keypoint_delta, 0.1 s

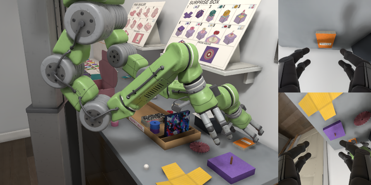R 240 341 647, 50 87 -1, 2 0 100, 81, tips 19 -48 146, 18 48 147, -18 48 147, -18 -48 147. L 441 467 874, 57 73 37, -54 -1 84, 81, tips 18 49 146, 18 -49 147, -18 -48 147, -18 49 146. Base. Camera 533, 0 33 95, 100 -1 0

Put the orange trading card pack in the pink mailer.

R512496494496499491503499499i500500500m500500500r500499500 L507513507503499493495499505t500494500i500506500m500506500r500494500
